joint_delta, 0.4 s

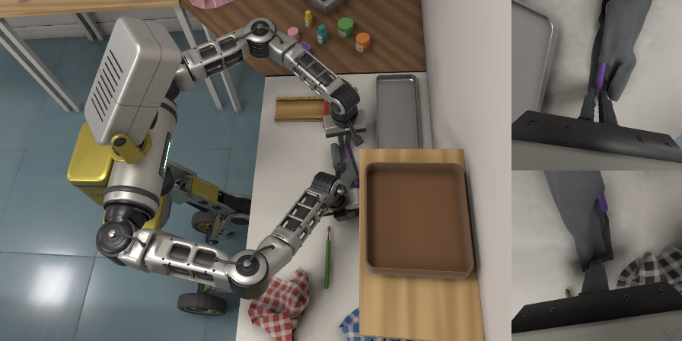R joints 87 14 -102 75 76 -68 -30, 552 -27 16, 28 5 -96, 96 9 28, 0. L joints 89 33 -99 75 92 -80 -37, 534 192 38, 0 -1 -100, -98 -19 0, 9. Torso joints 328. Base. Camera 549 -502 1222, -20 44 -88, 98 10 -17

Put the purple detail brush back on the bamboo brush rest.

R498497500495500501498502 L501531503514497498468498
